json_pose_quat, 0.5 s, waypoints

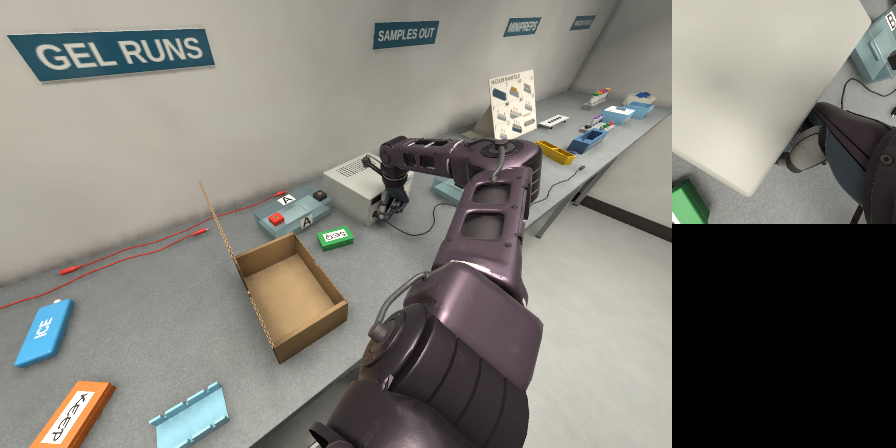R 299 -600 43, 6 49 -87, -19 -85 -49, 5, tips 10 28 105, 21 46 106, 5 43 104, -8 35 47, -18 35 43. Base. Head -55 42. Camera 98 -72 501, 43 -61 -67, -82 -58 0
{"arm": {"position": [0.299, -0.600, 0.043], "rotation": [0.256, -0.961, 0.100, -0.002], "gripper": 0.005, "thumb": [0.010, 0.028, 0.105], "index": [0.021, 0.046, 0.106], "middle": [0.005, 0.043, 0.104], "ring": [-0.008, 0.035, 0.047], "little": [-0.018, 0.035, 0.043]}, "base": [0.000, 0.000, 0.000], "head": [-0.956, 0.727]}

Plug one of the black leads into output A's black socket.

{"arm": {"position": [0.297, -0.599, 0.043], "rotation": [0.256, -0.961, 0.099, -0.006], "gripper": 0.000, "thumb": [0.015, 0.050, 0.096], "index": [0.017, 0.033, 0.101], "middle": [0.004, 0.037, 0.101]}}
